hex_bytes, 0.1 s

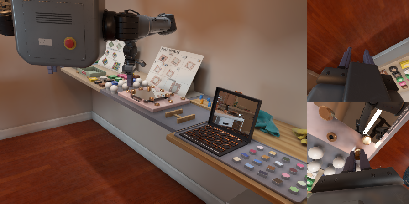R -125 463 1626, 0 100 0, -15 0 -99, 17. L -597 402 1619, 0 100 0, 18 0 98, 38. Base. Camera 543, 2 33 94, 100 -5 0

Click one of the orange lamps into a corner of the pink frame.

7E780680E800800800FEC800800800800800800983800800800
